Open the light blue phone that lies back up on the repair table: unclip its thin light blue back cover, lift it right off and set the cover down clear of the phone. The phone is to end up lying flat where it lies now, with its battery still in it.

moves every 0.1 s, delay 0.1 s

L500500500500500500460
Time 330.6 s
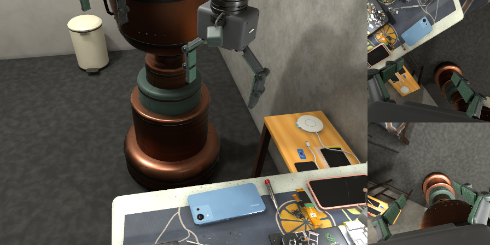C543 R444588460500600500419500559138e363536487 L519594380500600500419500559138e595540426

L501505496500503500460
L502513489500507500460
L503524480500513500460
L504534472500519500460
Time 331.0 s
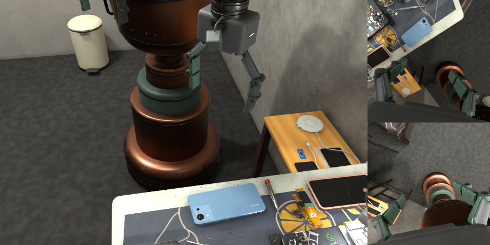C543 R444588460500600500419500559138e363536487 L520596378500600500422500562119e595541426

L505540466500522500465
L506543463499524500500
L506545463499524500500
L506545462499525500500
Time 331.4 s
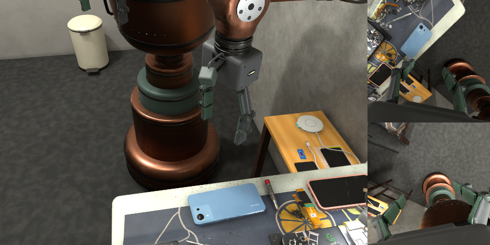C543 R444588460500600500419500559138e363536487 L521608368500600501438499578083e592548423

L506545462499525500500
L507545462499525500500
L506541465499523500500
L505535470498519500500
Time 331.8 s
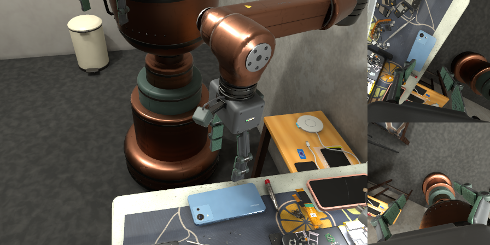C543 R444588460500600500419500559138e363536487 L523622356500600501461499592080e587558419

L504526477498515500500
L503518485498510500500
L502510491499506500500
L501505496499503500500
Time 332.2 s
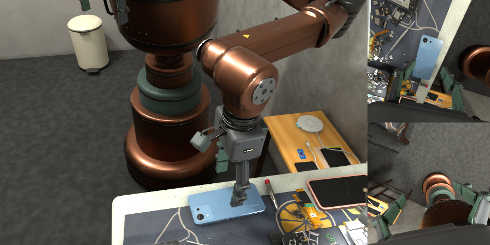C543 R444588460500600500419500559138e363536487 L524631349500600501476499597080e583564417

hold
hold
hold
hold
hold
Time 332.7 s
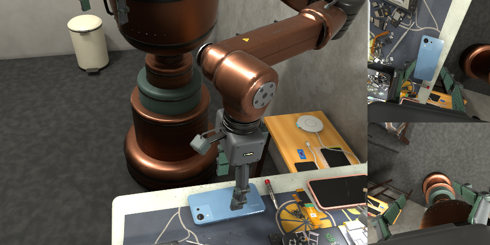C543 R444588460500600500419500559138e363536487 L525632348500600500478500598080e582565417

L499510498500500500478
L498520497500501500500
L497526496
L497524496
L499518498
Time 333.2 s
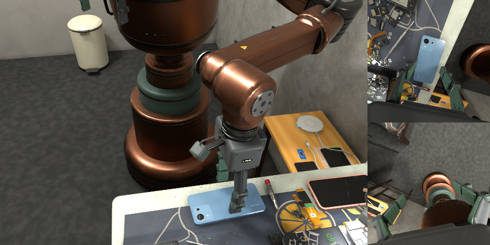C543 R444588460500600500419500559138e363536487 L524636347500600500479500598068e581567417

L500512500
L500507500
hold
hold
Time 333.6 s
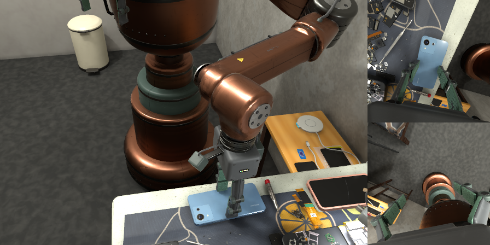C543 R444588460500600500419500559138e363536487 L524641347500600500479500598058e580570417

hold
L500501500500500500508
L499499500499500500526
hold
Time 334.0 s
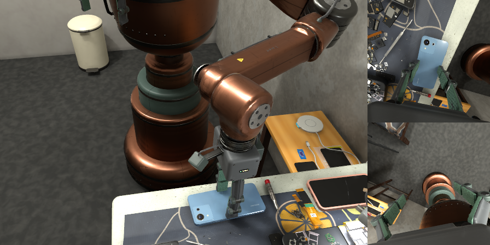C543 R444588460500600500419500559138e363536487 L524641347500600500479500598059e580570417

hold
hold
L500499501
hold
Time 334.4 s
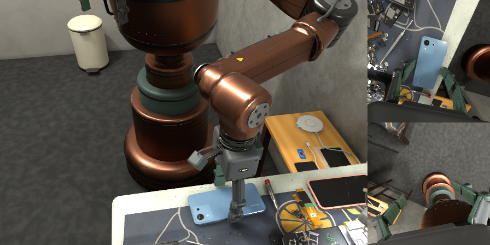C543 R444588460500600500419500559138e363536487 L524641347500600499479501598084e580570417

hold
L500502500
L500504500500500500496
L500505500
hold
L500501501
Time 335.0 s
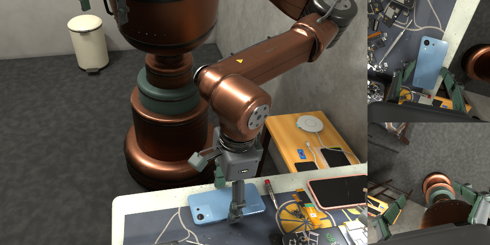C543 R444588460500600500419500559138e363536487 L524642347500600499479501598080e580571417

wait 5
L500499500
hold
hold
hold
hold
L500499501500500500478
hold
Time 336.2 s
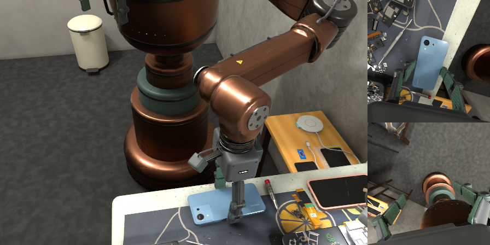C543 R444588460500600500419500559138e363536487 L524643347500600499479501598080e580571417

hold
hold
hold
hold
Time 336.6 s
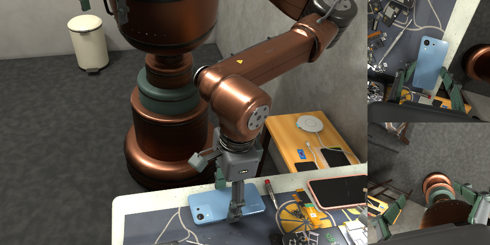C543 R444588460500600500419500559138e363536487 L524642347500600499479501598075e580571417

hold
L500500500
hold
hold
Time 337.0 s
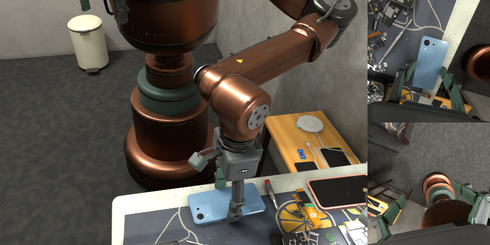C543 R444588460500600500419500559138e363536487 L524642347500600499479501598074e580570417

L500500500
L500498500
L500497500
L500494500
L500490500
L499486500
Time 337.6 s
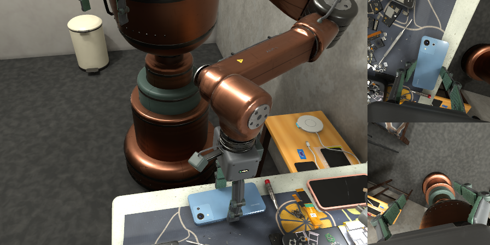C543 R444588460500600500419500559138e363536487 L524642347500600499479501598074e580570417

L499483500
L500482500
L500485500
hold
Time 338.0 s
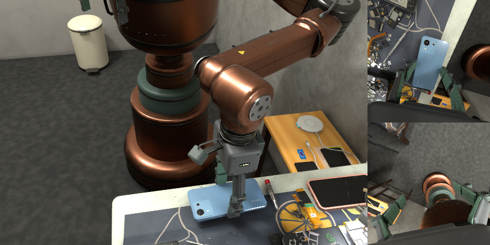C543 R444588460500600500419500559138e363536487 L524637347500600499479501598074e581568417

L500496501
hold
hold
L500505501
L500511500
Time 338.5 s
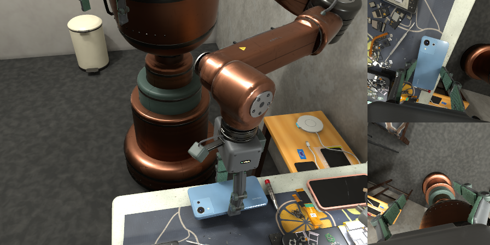C543 R444588460500600500419500559138e363536487 L524636347500600499479501598074e581567416

L500516501
L500515500
L500512501
L500509500500500500514
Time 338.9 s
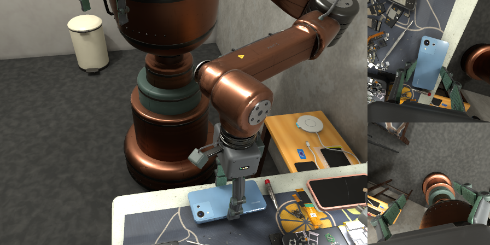C543 R444588460500600500419500559138e363536487 L524640347500600500479500598074e580569417

L500505500500500500510
hold
hold
L500500501
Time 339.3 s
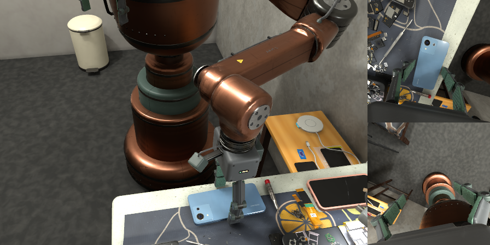C543 R444588460500600500419500559138e363536487 L524642347500600500479500598085e580570417

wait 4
L499499501
hold
hold
hold
L500500501
L500501501500501500495
hold
hold
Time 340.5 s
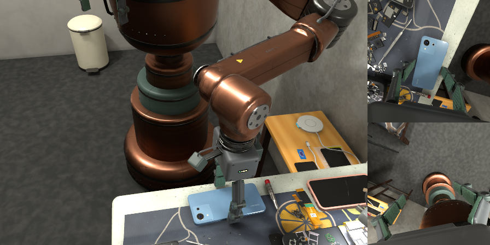C543 R444588460500600500419500559138e363536487 L524642347500600500479500598083e580570417

hold
L500500500
hold
hold
hold
L500500501
hold
hold
L500500500
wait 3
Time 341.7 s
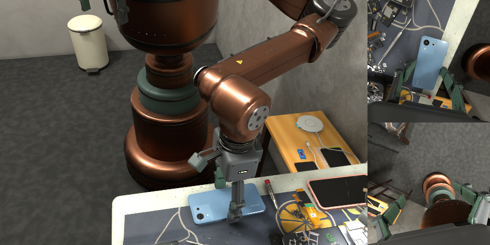C543 R444588460500600500419500559138e363536487 L524643347500600500480500598080e580571417

L500500501500500500478
hold
hold
L500500501
hold
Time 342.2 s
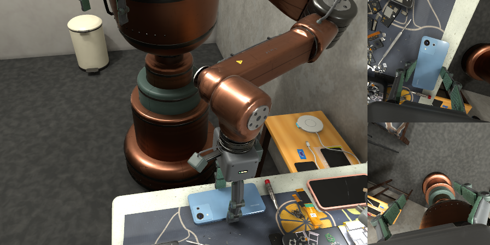C543 R444588460500600500419500559138e363536487 L524643347500600499480501598076e580571417

hold
L500500500
hold
hold
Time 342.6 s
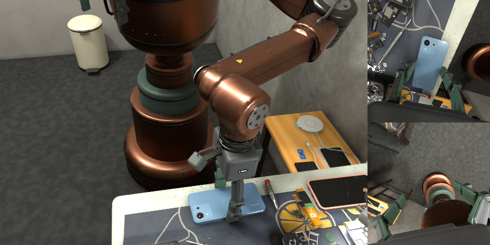C543 R444588460500600500419500559138e363536487 L524642347500600499480501598074e580571417

hold
L500500500
L500499500
L500497500
L500495500
L500491500
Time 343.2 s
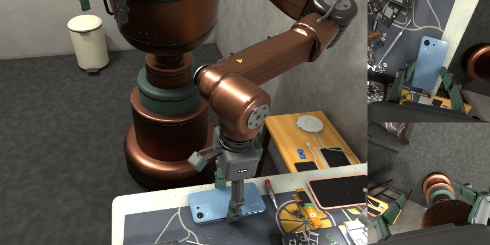C543 R444588460500600500419500559138e363536487 L524642347500600499480501598074e580570417

L500487500
L499484500
L500483500
L500487500
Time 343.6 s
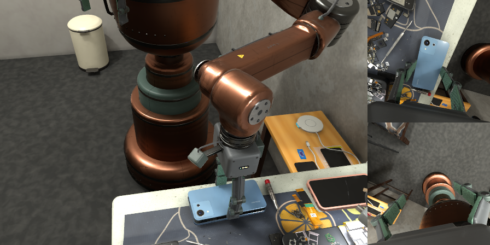C543 R444588460500600500419500559138e363536487 L524639347500600500480500598074e581569417

L500492501
L500496501
hold
hold
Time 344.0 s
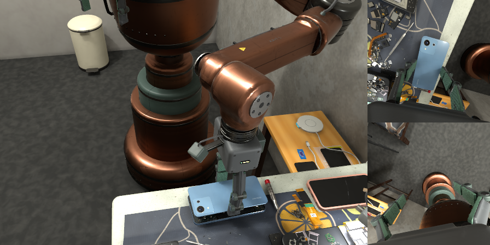C543 R444588460500600500419500559138e363536487 L524636347500600500480500598074e581567416

hold
L488499498
L475499496
L458499494500501500500
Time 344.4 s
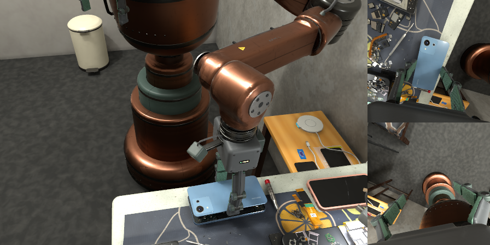C543 R444588460500600500419500559138e363536487 L523636347500600500480500598074e581567416

R499500501 L447498492500502499500
L440498491499503500500
L436499490
L435502490499503500500
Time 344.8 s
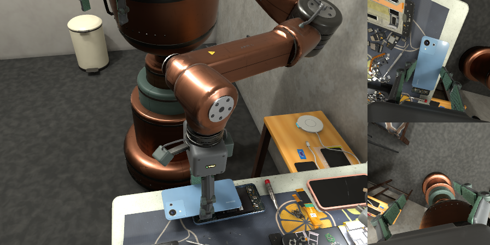C543 R444588460500600500419500559138e363536487 L509635345500600500481500598074e570572410

L435505490
L435507490499503500500
L438510491
L450513493499502500500
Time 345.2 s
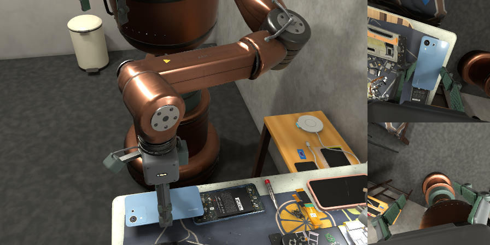C543 R444588460500600500419500559138e363536487 L486637341500600500484500599074e552576404

L465517495
L481517497
L492515499499500501515
L497509500
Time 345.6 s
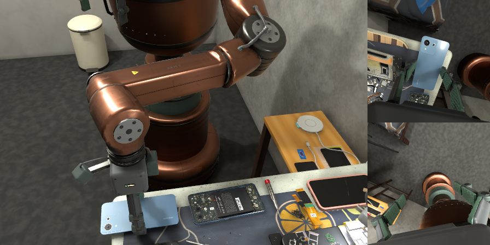C543 R444588460500600500419500559138e363536487 L475642339501600500485500599075e539579402

hold
hold
hold
hold
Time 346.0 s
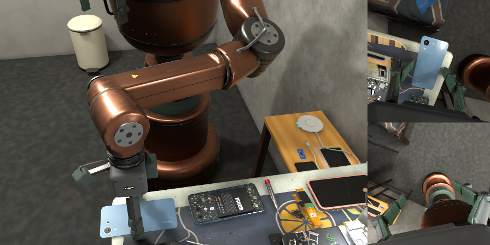C543 R444588460500600500419500559138e363536487 L475644339500600499485501599089e539580402

L500493500
L501483502
L504469510
L508458521
L512454533
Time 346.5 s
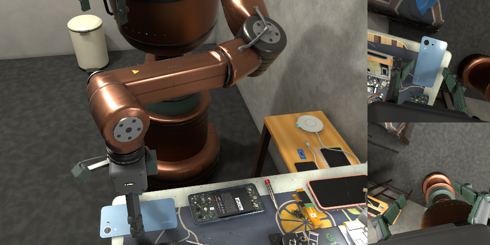C543 R444588460500600500419500559138e363536487 L475640340500600499485501599090e540579402

L514457540e536482503
L511469533e528484502
hold
hold
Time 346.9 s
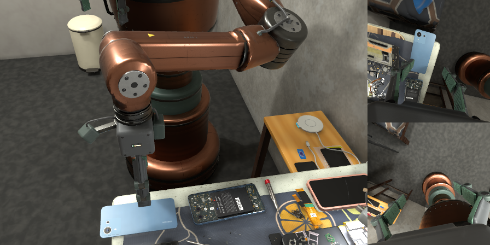C543 R444588460500600500419500559138e363537487 L479627350500600498485502599090e551574403

hold
hold
hold
hold
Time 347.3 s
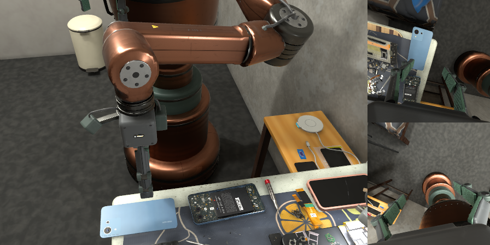C543 R444588460500600500419500559138e363537487 L479625352500600499485501599090e552573403

hold
hold
hold
hold
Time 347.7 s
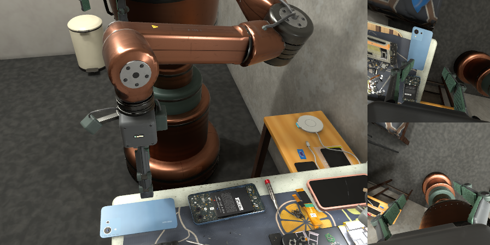C543 R444588460500600500419500559138e363536487 L479625352500600499485501599090e552573403

hold
hold
hold
hold
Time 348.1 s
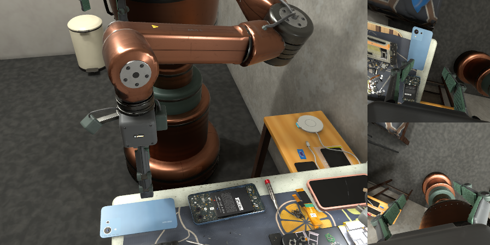C543 R444588460500600500419500559138e363536487 L479625352500600499485501599090e552573403

done
